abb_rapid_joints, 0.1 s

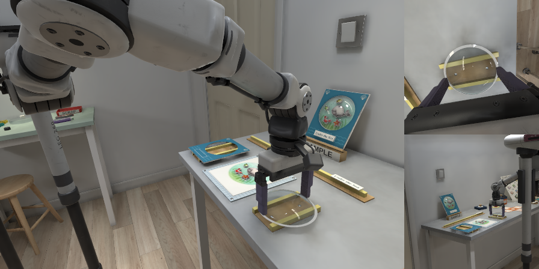R joints 53 108 -114 104 -77 63 111, 734 -64 32, 1 0 -100, -92 -38 -1, 110. Torso joints 654. Base. Camera 564 -495 357, 0 94 -34, 100 -3 -8
MoveAbsJ [53.5,107.8,-114.3,103.6,-77.1,62.9,110.8], vmax, fine, tool0;
g_MoveTo 110.0;
Set_torso [654.2];
Set_base [0.0,0.0,0.0];

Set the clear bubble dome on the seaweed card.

MoveAbsJ [53.2,107.2,-114.9,103.4,-77.7,62.5,111.0], vmax, fine, tool0;
g_MoveTo 106.0;
Set_base [-0.1,0.0,0.0];
